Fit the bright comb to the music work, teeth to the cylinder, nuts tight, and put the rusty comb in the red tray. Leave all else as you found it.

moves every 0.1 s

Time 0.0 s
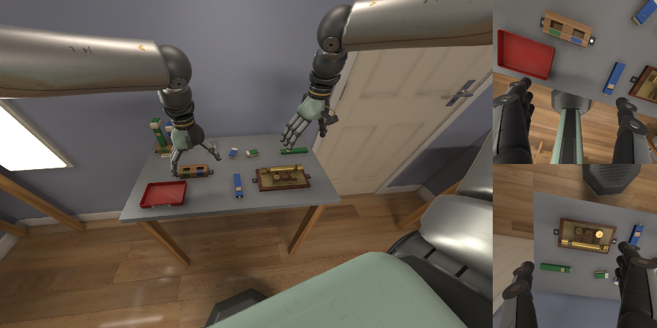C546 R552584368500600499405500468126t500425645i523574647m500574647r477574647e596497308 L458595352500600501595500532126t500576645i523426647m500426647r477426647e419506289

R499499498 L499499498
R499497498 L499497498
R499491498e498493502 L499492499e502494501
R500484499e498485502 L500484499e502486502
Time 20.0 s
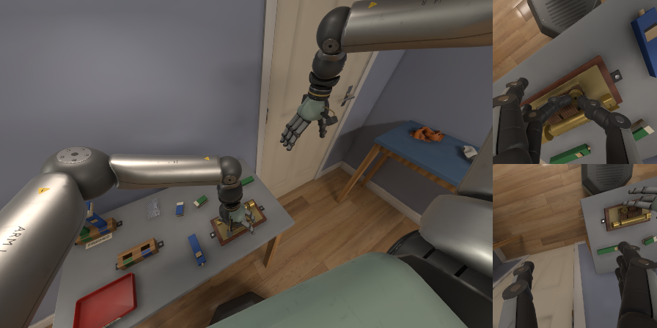C546 R552585368500600499405500468126t500425645i523574647m500574647r477574647e595498308 L487654325500600500400500502007t500513643i523422645m500488645r477422645e424554303

L499502500500445500500e500504500
L498502500501444500500e500500500
L498502500501444500500e500503500
L498502500500445500500e502501501
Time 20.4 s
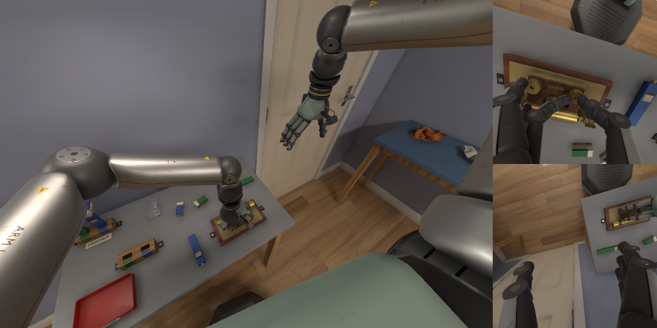C546 R552584368500600499405500468126t500425645i523574647m500574647r477574647e595498308 L487654325500600500424500435007t500513643i523422645m500488645r477422645e424554303

L498502499500444500500e500504500
L498502499500444500500t500493498m500513495
L498502499500448500500t500494498m500512495
L498502498500468500500
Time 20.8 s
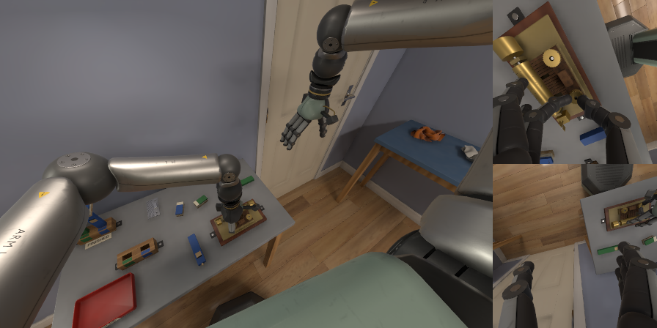C546 R552584368500600499405500468126t500425645i523574647m500574647r477574647e595497308 L487654325500600500494500400007t500513643i523422645m500488645r477422645e423557302

L498502498500488501500t500495498m500510496
Lt500496499m500509497
Lm500508497
L499499499t500497499m500507497
hold
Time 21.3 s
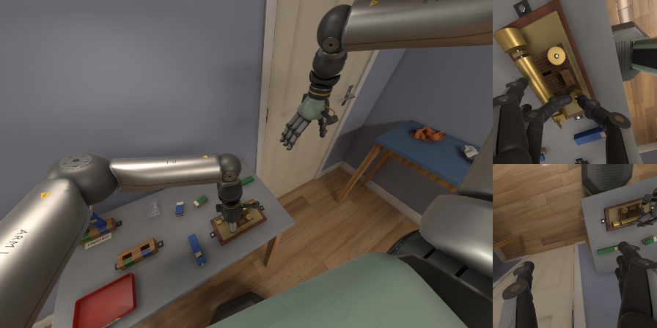C546 R552584368500600499405500468126t500425645i523574647m500574647r477574647e595497308 L487654326500600500505500400007t500513644i523422645m500488645r477422645e423558302

hold
hold
L499501498501501500500
L498502497501504500500t500499499i500495498m500504498r500495498
L498501498500510500500t500504500i500487493m500498500r500487493e502493501
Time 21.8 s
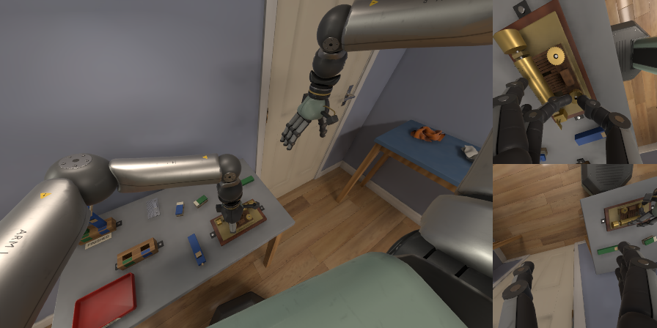C546 R552584368500600499405500468126t500425645i523574647m500574647r477574647e595497308 L487654325500600500504500400007t500513643i523422645m500488645r477422645e423558302

L499500498500518500500t500508501i500481489m500493501r500481489e505483502
L499500498500533500500t500509502i500485491m500492502r500485491
L500499498500547500500t500509502i500487491m500492502r500487491e506485502
L500498499500553499500t500508502i500492493m500496501r500492493
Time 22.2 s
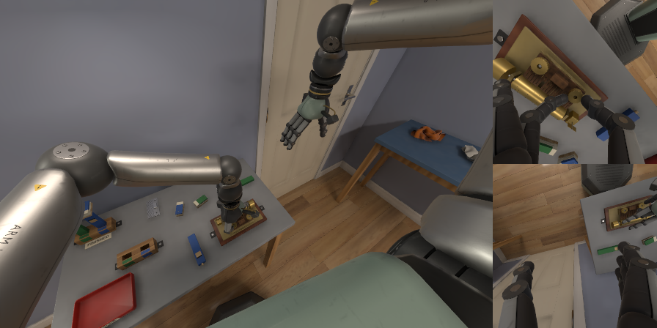C546 R552584368500600499405500468126t500425645i523574647m500574647r477574647e596497308 L487654325499600500456500410021t500520644i523402634m500481646r477402634e425551303

L500498498500553499500t500503501m500499500e506481501
L500498498500554500500t500501500e506486501
L500498499500554500500t500499500i500496496r500496496
L500501499500555500500i500496496r500496496
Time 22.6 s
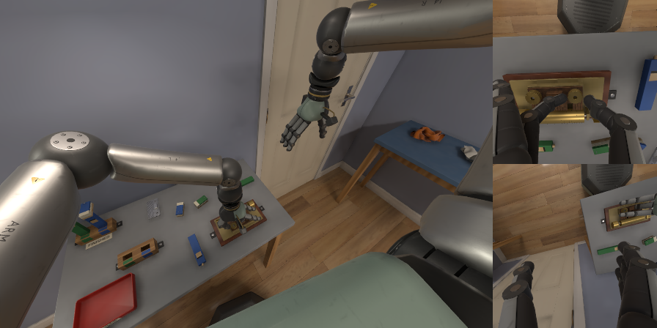C546 R552585368500600499405500468126t500425645i523574647m500574647r477574647e596498308 L487654325500600500404500471025t500523645i523401633m500480647r477401633e427545303

L499500499500553500500t500499500
L499501498500553500500e512485500
L500501498500554500500
L500501498500553500500i500496496r500496496e513484499
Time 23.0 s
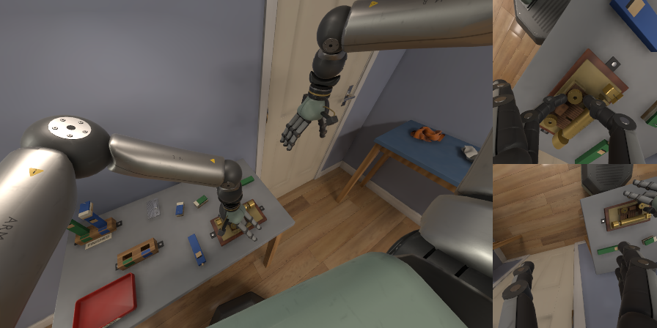C546 R552585368500600499405500468126t500425645i523574647m500574647r477574647e596498308 L487654325499600500413499550024t500522645i523401633m500480646r477401633e432539303

L499500498500554500500
L499499499500555500500e503499500
L499498499500553500500i500496496r500496496
L498499499499554499500e499501500
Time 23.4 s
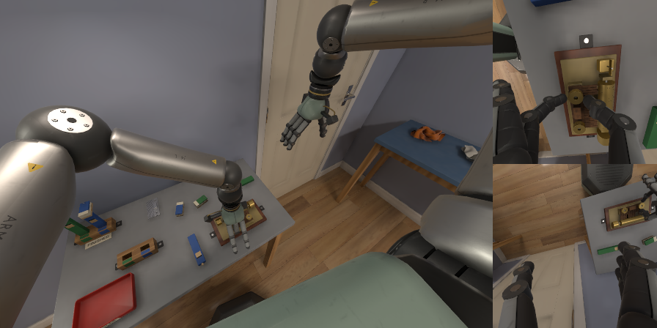C546 R552584368500600499405500468126t500425645i523574647m500574647r477574647e595497308 L487654325499600500477500597024t500522645i523402633m500480646r477402633e434535302

L499498499500554500500e497501500
L499498498500554500500e500500500
L499497499500555500500i500496496r500496496e500499500
L500498499500555500500e501499500
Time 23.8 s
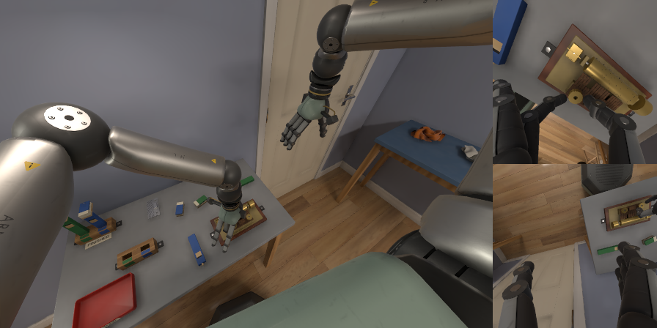C546 R552584368500600499405500468126t500425645i523574647m500574647r477574647e596497308 L487654325500600500555500583024t500522645i523402633m500480646r477402633e434534302

L499499499500554500500e501500500
L499499499500554500500e498502500
L499500499500553500500i500494494r500496496e499501500
L500501499500554500500e502503501
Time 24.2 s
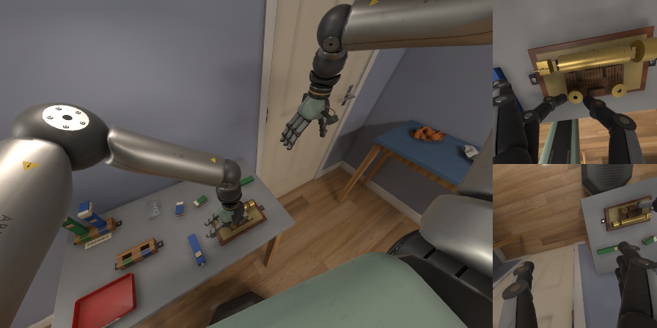C546 R552584368500600499405500468126t500425645i523574647m500574647r477574647e595497308 L487653325500600500599500517024t500522645i523402633m500480646r477402633e433534302

L500501499500555500500i500496496e499505501
L500502499500554499500i500496496e501504501
L499501499500554499500r500496496e500500500
L499499499500553500500i500496496
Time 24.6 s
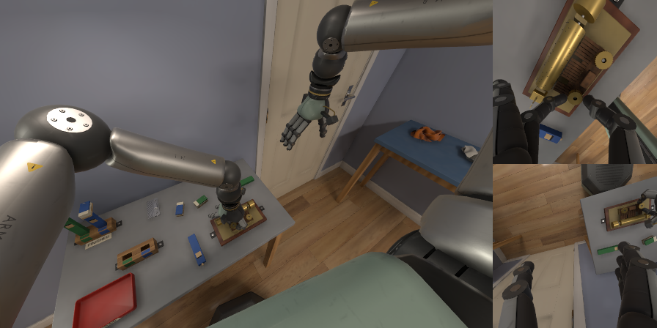C546 R552584368500600499405500468126t500425645i523574647m500574647r477574647e596498308 L487655325500600500579500439024t500522645i523402633m500480646r477402634e433535302

L500499499500551500500
L500498499500531500500
L499499498500511500500
L499499499i500496496r500496496
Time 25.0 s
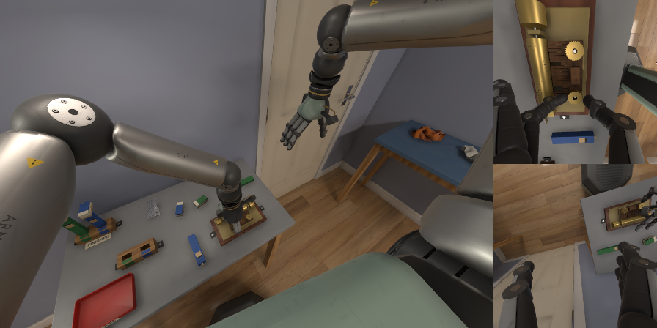C546 R552584368500600499405500468126t500425645i523574647m500574647r477574647e595497308 L487654325500600500542500409024t500522645i523402633m500480646r477403634e437531302

hold
hold
hold
L500500498500499500500t500496500m500503500r500494495
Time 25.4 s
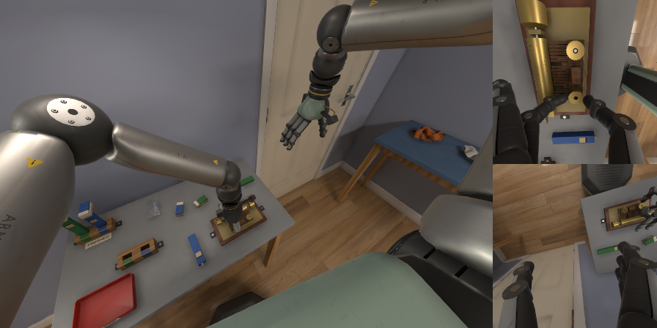C546 R552584368500600499405500468126t500425645i523574647m500574647r477574647e596497308 L487654325500600500542500409024t500522645i523402633m500480646r477403634e437531302

L500500498500498500500t500494500m500505500
L500500499
L500500499501498500500t500497499m500503499r500498498
L500499499501493500500t500495498i500497498m500508497r500501501
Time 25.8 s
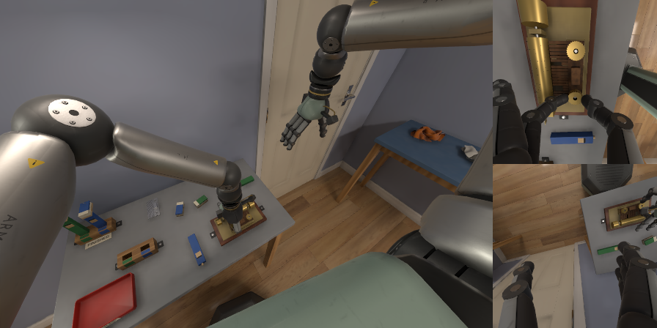C546 R552584368500600499405500468126t500425645i523574647m500574647r477574647e596497308 L487654325500600500544500410019t500519646i523402633m500483647r477398630e437531302

L499499499500485500500i500499499r500503503
L499500499500468500500t500493498m500509497r500504504
L499500498500453500500i500501501m500507498
L499501498500446500500i500504503
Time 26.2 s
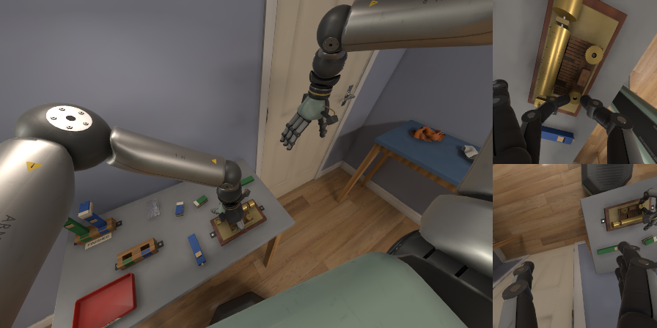C546 R552584368500600499405499468126t500425645i523574647m500574647r477574647e595497308 L487654325500600500579500438013t500517645i523401633m500486645r477402633e433535302

L499501498500445500500r500501501
L499502497500445500500i500502502m500506498
L499503497500446500500t500496499i500503502m500508498r500501500
L500502497500445500500t500495498i500504503m500509497r500502501
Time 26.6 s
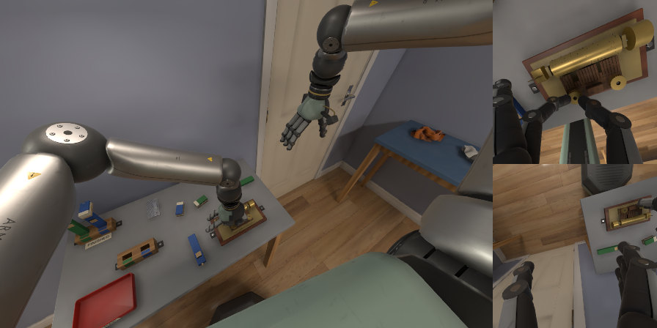C546 R552584368500600499405500468126t500425645i523574647m500574647r477574647e596498308 L487654325500600501599500516009t500514644i523405635m500487645r477404635e428543303

L500502497500445500500
L501503497500446500500t500496498i500505503m500511496r500507504
L501502498500446500500t500495498i500504503m500512495
L501502498500445500500i500505503r500507504
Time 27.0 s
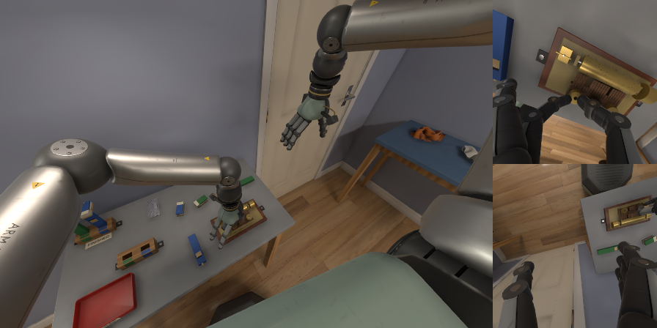C546 R552584368500600499405500468126t500425645i523574647m500574647r477574647e596498308 L487654325500600501555500583007t500512643i523410639m500487645r477410638e425551303

L501502498500445500500t500494498i500506503m500513495r500507504e500510500
L501502499500444499500i500503502e501505501
L501502499500445499500i500504502r500506503e501503501
L501502499500445500500i500505502r500505503e500503499
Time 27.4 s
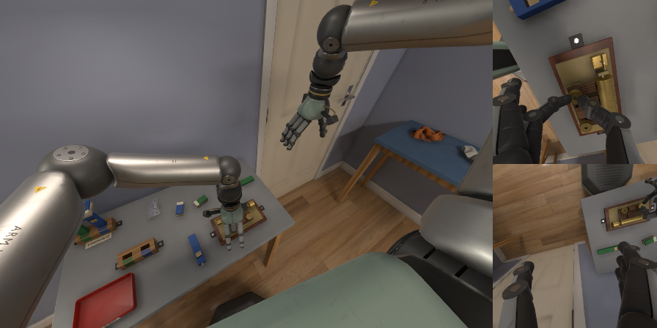C546 R552584368500600499405500468126t500425645i523574647m500574647r477574647e596498308 L487654325500600500476500597007t500512643i523415642m500487645r477416642e424553303

L501502500500445500500i500503501r500505503e502501500
L501502500500445500500i500503501m500512495r500504502e503502501
L501502500501445500500t500495498i500503502e501503500
L500502500501445500500m500511496r500502501e502503501
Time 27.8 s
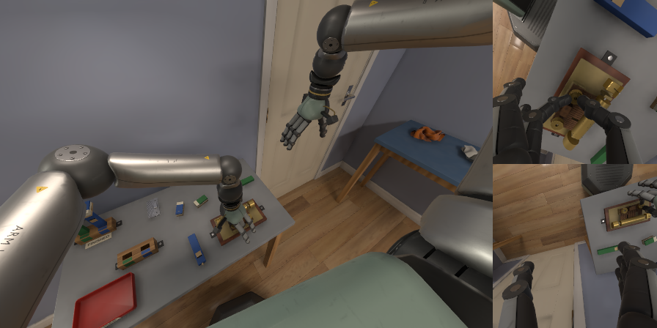C546 R552584368500600499405500468126t500425645i523574647m500574647r477574647e596497308 L487653325499600500412499548007t500513643i523420644m500488645r477422645e424553303

L500502501500445500500i500503501e502500500
L499502501500445500500i500501500e501502500
L499502500501445500500e500503500
L498502500501445500500e498503499
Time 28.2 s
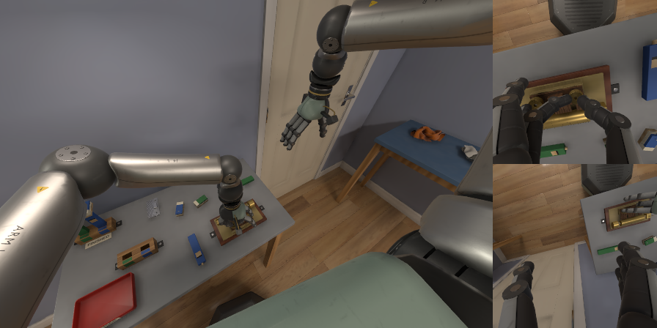C546 R552584368500600499405499468126t500425645i523574647m500574647r477574647e595498308 L487654325500600500405500468007t500513643i523422645m500488645r477422645e424554303

L498502500500445500500e499501499
L498502499500445500500e500503500
L498502499501445500500
L498502499501445500500e497514499
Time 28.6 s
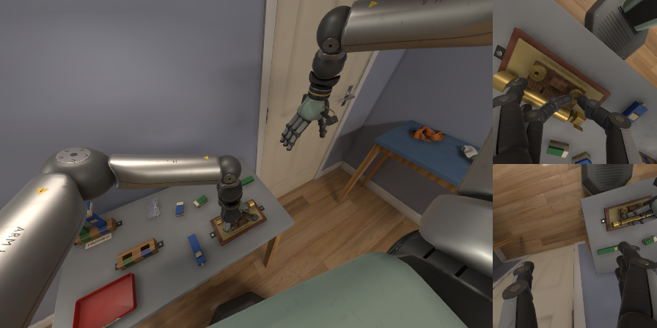C546 R552585368500600499405499468126t500425645i523574647m500574647r477574647e595498308 L487654325500600500460500408007t500513643i523422645m500488645r477422645e423555302

L498502499500449500500
L498502498500468500500
L498502498500489500500t500496498i500501500m500509496
hold
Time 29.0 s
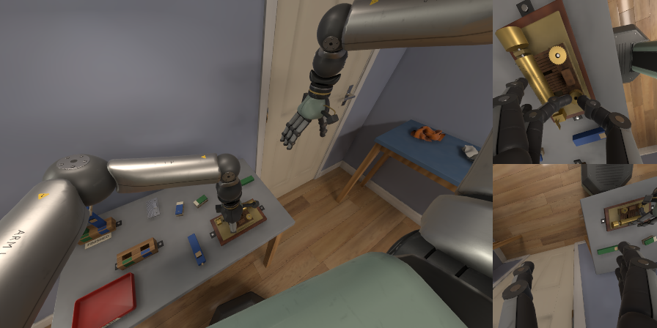C546 R552584368500600499405500468126t500425645i523574647m500574647r477574647e595497308 L487653325500600500507500400007t500513643i523422645m500488645r477422645e422558302

Lt500496499m500509497
Li500499500
L499502498500501501500t500499499i500493497m500505498r500493497
L499501498500506501500t500504501i500486493m500498500r500486492
L499501498500524500500t500508501i500484490m500493501r500481488
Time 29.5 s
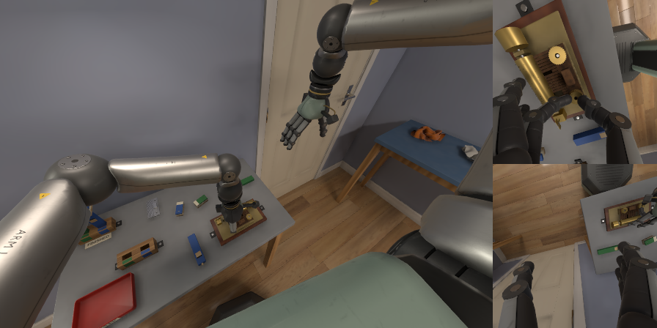C546 R552584368500600499405500468126t500425645i523574647m500574647r477574647e595497308 L487653326500600500505500400007t500513643i523417643m500488645r477417643e423558302

L499500498500543500500t500509502i500487491m500491502r500483488e503487501
L499500497500552500500t500510503i500487491r500488491
L500499498500552500500t500508502i500492494m500496501r500493494
L500498498500552500500t500503501i500494495m500499500r500496497e506484502
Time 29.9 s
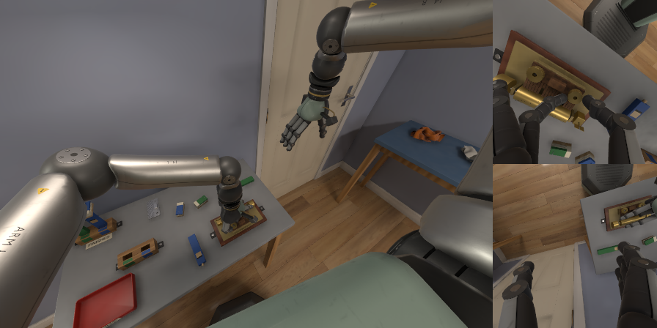C546 R552585368500600499405500468126t500425645i523574647m500574647r477574647e596498308 L487655325500600500447500415023t500521645i523401632m500480647r477401632e424554302

L500498499500552500500t500500499i500498498r500497498
L500500498500551500500t500499500
L499501498500552500500e508485501
L499501498500552500500t500499500
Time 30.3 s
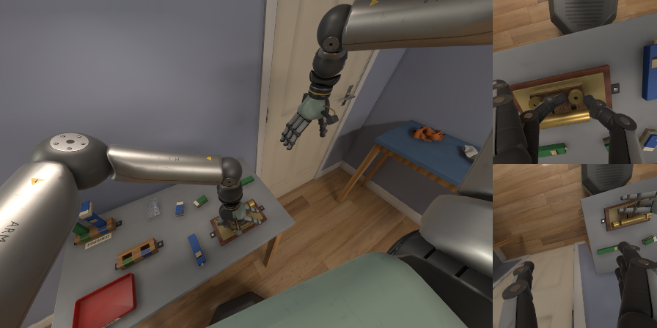C546 R552584368500600499405500468126t500425645i523574647m500574647r477574647e596497308 L487654325500600500401500487025t500522645i523400632m500480647r477397629e427546303

L500501499500552500500i500496496
L500501498500552499500e511486500
L499500499500552499500
L499499498500552500500
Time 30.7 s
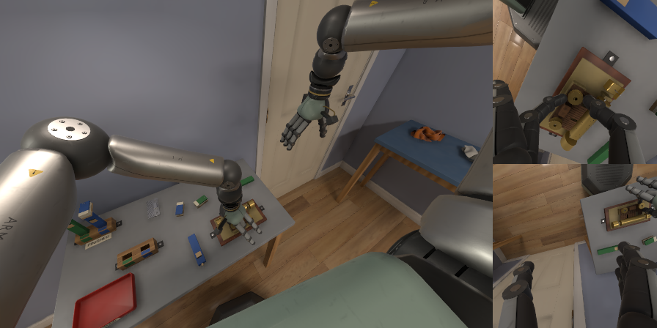C546 R552584368500600499405500468126t500425645i523574647m500574647r477574647e596498308 L487655325500600500421500562024t500522645i523400631m500480647r477397629e431539303

L499499498500552500500
L499499499500551500500e505492499
L499499499500552500500e502499500
L499498498500552500500e501499500
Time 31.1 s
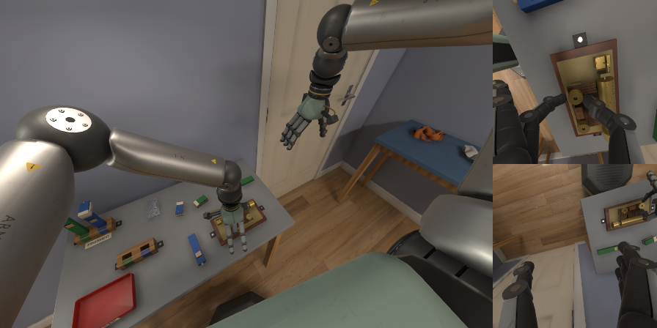C546 R552584368500600499405500468126t500425645i523574647m500574647r477574647e595497308 L487654325500600500489500599024t500522645i523400631m500480647r477397629e433535302

L499497499500551500500e501498500
L499498499500552500500e503498500
L499498499500552500500e500499500
L499498499500552500500e501500500
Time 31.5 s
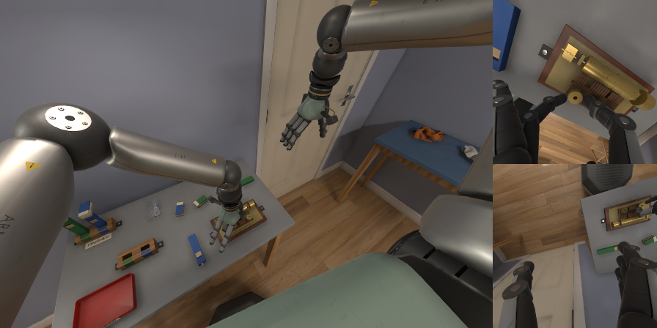C546 R552584368500600499405500468126t500425645i523574647m500574647r477574647e596498308 L487654325500600500562500578024t500522645i523400631m500480647r477397629e434534302

L499499499500552500500e500500500
L499500499500551499500e499501500
L499501499500551499500e500502500
L500501499500552500500e500505501
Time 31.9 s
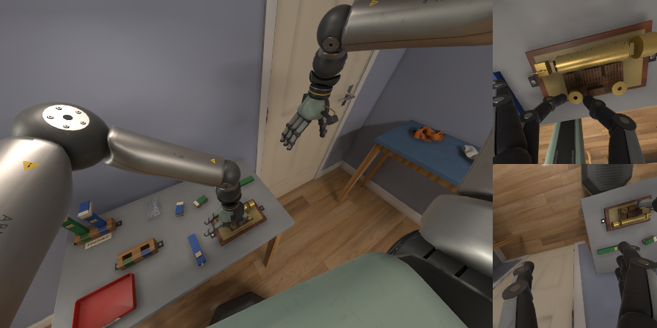C546 R552584368500600499405500468126t500425645i523574647m500574647r477574647e596497308 L487654325500600500599500511024t500522645i523400631m500480647r477397629e433534302

L500501499500552500500e499505501
L500501499500552500500e503503501
L500500499500552500500e502503501
L500499499500553500500
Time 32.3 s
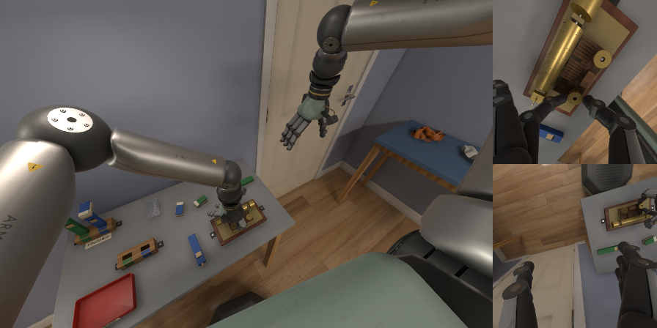C546 R552585368500600499405500468126t500425645i523574647m500574647r477574647e596498308 L487655325500600500578500437024t500521645i523400631m500480647r477397629e434535302

L499498499500547500500
L499498499501530500500
hold
hold
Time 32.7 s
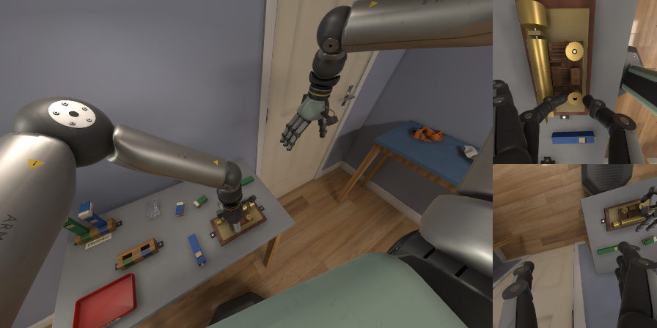C546 R552585368500600499405500468126t500425645i523574647m500574647r477574647e595498308 L487654325500600501541501409024t500521645i523400631m500480647r477397629e436532302

L499499499500500500500
hold
hold
L499500499500499499500t500498500i500498498m500502500
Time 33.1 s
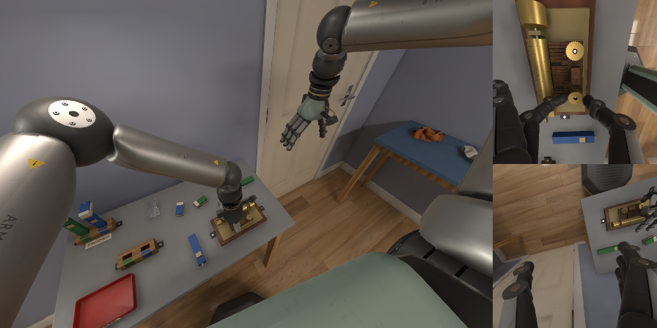C546 R552585368500600499405500468126t500425645i523574647m500574647r477574647e596498308 L487654325499600500541501409024t500521645i523400631m500480647r477397629e436532302

L499500499500498499500t500495500m500505500
L499500498500498500500
L499500498500497500500t500499500m500501500
L499500499500493500500t500495498i500498499m500507497r500502502
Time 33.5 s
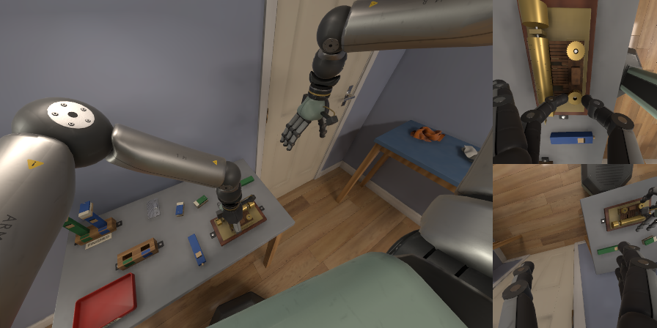C546 R552585368500600499405500468126t500425645i523574647m500574647r477574647e596498308 L487655325500600500544500410019t500519645i523401632m500482647r477397629e436532302

L499500499500485500500t500496498i500501500r500504503
L499499499500469500500t500494498i500501501m500509497r500504504
L499499499500454500500i500504503r500504503
L499500498500446500500i500506504r500505504
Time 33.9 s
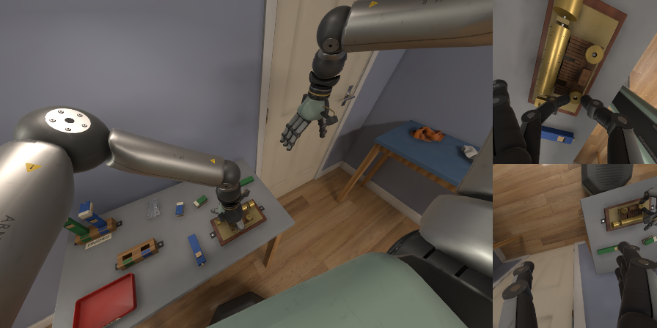C546 R552585368500600499405499468126t500425645i523574647m500574647r477574647e595498308 L487654325500600500572500431015t500518644i523401632m500485645r477401632e432536302

L499501498500445500500t500495499i500504503m500505499
L500502498500446500500i500504502m500505499r500504503
L500502498500445500500t500496499i500503502m500506499r500504502
L500502498500445500500t500496499i500504503m500507498r500504502
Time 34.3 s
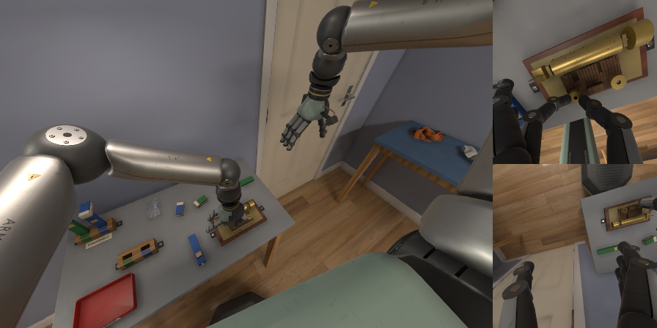C546 R552585368500600499405500468126t500425645i523574647m500574647r477574647e596498308 L487654325500600500599500517009t500515644i523408637m500487645r477407636e427544303

L500503498500446500500t500495498i500504503m500508497r500505503
L501503498500445500500i500505503m500509496r500504503
L501502498499446500500t500495498i500505503m500510496r500504503
L501502499499445500500i500505503m500512495r500505503
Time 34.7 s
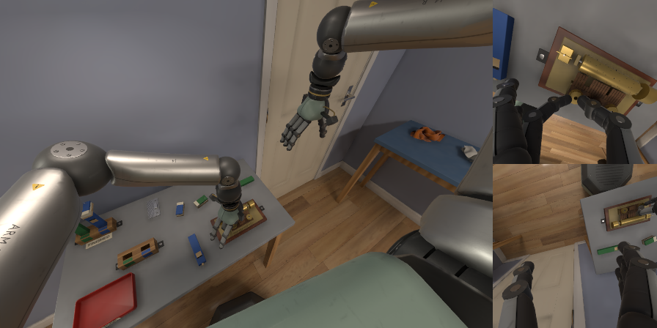C546 R552585368500600499405500468126t500425645i523574647m500574647r477574647e596498308 L487654325500600500555500584007t500513643i523412640m500488645r477411640e424552303

L501502499500446500500t500494498i500505503m500513495r500506503e502506501
L501502499500445500500t500493497i500505503m500514494r500506503
L501502499500446500500i500505502m500515494r500506503e503500501
L500502500500446500500
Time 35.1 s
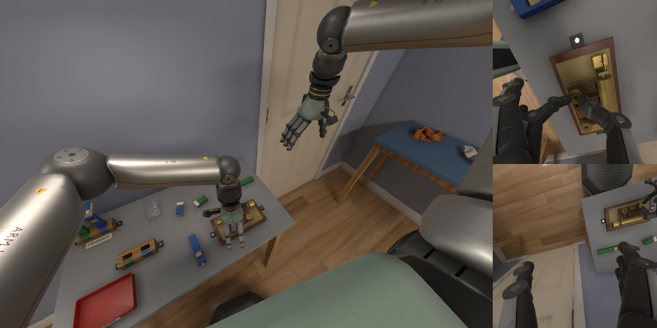C546 R552585368500600499405500468126t500425645i523574647m500574647r477574647e596498308 L487654325500600500475500597007t500513643i523418643m500488645r477418643e424554303

L500502500500446500500i500504502r500504502e501500500
L500502500500445500500e501501500
L500502500500445500500e504500502
L499502500500446500500e500504500
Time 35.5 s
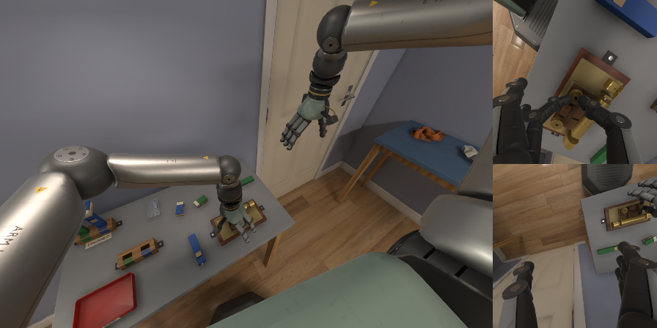C546 R552584368500600499405500468126t500425645i523574647m500574647r477574647e595498308 L487654325500600500412500548007t500513643i523421645m500488645r477421645e424554303

L499502500501445500500e502500501
L499502500500445500500
L498502500500446500500e501501501
L498502500500445500500e500501500
